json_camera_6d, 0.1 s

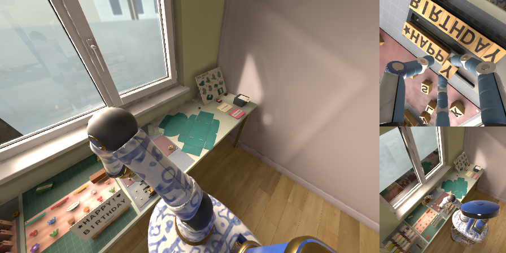R -230 280 737, 30 43 85, -64 76 -15, 32, tips 0 -24 147, 21 12 147, -21 12 147. Base. Head -46 44. Camera 1536, 0 -72 -69
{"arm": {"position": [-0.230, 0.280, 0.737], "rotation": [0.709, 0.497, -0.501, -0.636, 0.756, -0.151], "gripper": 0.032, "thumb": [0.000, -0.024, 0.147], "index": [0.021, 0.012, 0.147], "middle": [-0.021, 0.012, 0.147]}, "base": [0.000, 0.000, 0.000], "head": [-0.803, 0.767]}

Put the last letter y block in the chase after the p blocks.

{"arm": {"position": [-0.230, 0.281, 0.738], "rotation": [0.712, 0.492, -0.500, -0.634, 0.757, -0.158], "gripper": 0.018, "thumb": [0.000, -0.025, 0.147], "index": [0.017, 0.012, 0.145], "middle": [-0.017, 0.012, 0.145]}, "base": [0.000, 0.000, 0.000], "head": [-0.802, 0.767]}
